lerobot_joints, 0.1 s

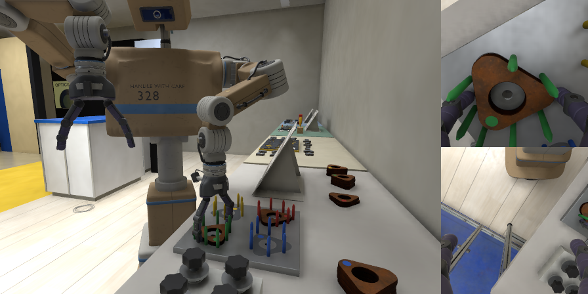R joints 115 19 -101 102 -83 22 82, 375 -164 267, 0 0 -100, 0 100 0, 126, tips 0 -74 146, 0 74 147. L joints 83 4 -112 78 -66 -2 111, 384 105 32, 0 0 -100, -59 81 0, 92, tips 0 54 147, 0 -55 148. Torso joints 614. Base. Camera 984 -7 352, -96 21 -17, 21 98 0
{"right_j1.pos": 115.0, "right_j2.pos": 19.2, "right_j3.pos": -100.8, "right_j4.pos": 102.0, "right_j5.pos": -82.8, "right_j6.pos": 22.2, "right_j7.pos": 82.0, "right_grip.pos": 100, "right_thumb_x.pos": 0.0, "right_thumb_y.pos": -74.4, "right_thumb_z.pos": 146.1, "right_index_x.pos": 0.0, "right_index_y.pos": 73.7, "right_index_z.pos": 146.7, "left_j1.pos": 83.2, "left_j2.pos": 4.2, "left_j3.pos": -112.5, "left_j4.pos": 78.0, "left_j5.pos": -65.8, "left_j6.pos": -2.4, "left_j7.pos": 110.5, "left_grip.pos": 73, "left_thumb_x.pos": 0.0, "left_thumb_y.pos": 53.6, "left_thumb_z.pos": 146.9, "left_index_x.pos": 0.0, "left_index_y.pos": -55.0, "left_index_z.pos": 147.7, "t1.pos": 613.5, "forward.pos": 0.0, "left.pos": 0.0, "turn_left.pos": 0.0}

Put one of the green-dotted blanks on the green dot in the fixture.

{"right_j1.pos": 115.1, "right_j2.pos": 19.2, "right_j3.pos": -100.8, "right_j4.pos": 102.0, "right_j5.pos": -82.8, "right_j6.pos": 22.2, "right_j7.pos": 82.0, "right_grip.pos": 100, "right_thumb_x.pos": 0.0, "right_thumb_y.pos": -74.4, "right_thumb_z.pos": 146.1, "right_index_x.pos": 0.0, "right_index_y.pos": 73.6, "right_index_z.pos": 146.8, "left_j1.pos": 85.1, "left_j2.pos": 4.9, "left_j3.pos": -110.9, "left_j4.pos": 80.5, "left_j5.pos": -67.9, "left_j6.pos": -1.8, "left_j7.pos": 112.1, "left_grip.pos": 58, "left_thumb_x.pos": 0.0, "left_thumb_y.pos": 43.7, "left_thumb_z.pos": 146.6, "left_index_x.pos": 0.0, "left_index_y.pos": -38.8, "left_index_z.pos": 148.1, "t1.pos": 613.4, "forward.pos": 0.0, "left.pos": 0.1, "turn_left.pos": 0.0}
